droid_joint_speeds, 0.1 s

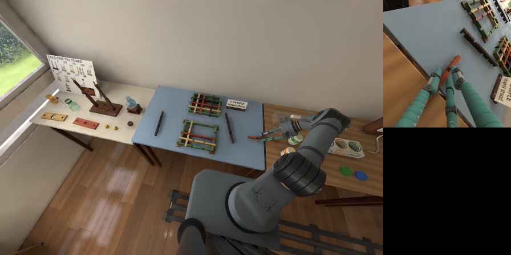R joints 45 -10 86 56 -126 -83 143, 526 -181 30, -8 64 -77, -9 76 64, 30. Torso joints 838. Base. Camera 6 184 876, 50 11 -86, 22 -98 0

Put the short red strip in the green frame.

[-0.01, 0.01, 0.02, -0.03, 0.00, -0.02, 0.01, 0.86, 0.000, 0.000, 0.000, 0.00]
